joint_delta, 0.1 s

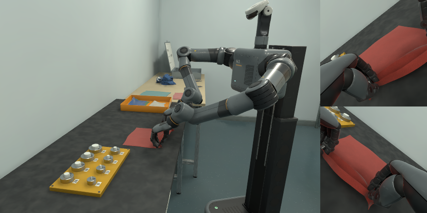R joints 84 50 -117 122 26 -71 137, 511 -83 36, 8 5 -100, 94 -33 6, 0, tips 17 41 122, 24 53 124, 6 54 123, -13 49 121. L joints 59 53 -88 100 32 -33 65, 598 67 15, 1 -9 -100, -89 46 -5, 0, tips 17 -42 122, 24 -56 124, 6 -55 123, -13 -53 121. Torso joints 706. Base. Camera 852 1126 523, -22 -93 -28, -97 23 2

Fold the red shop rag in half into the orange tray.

R500500500498501502498500t503521491i499487495m500494497r500500500 L500497499495502502499500t502481492i499512496m500504499r500500500 B500500500
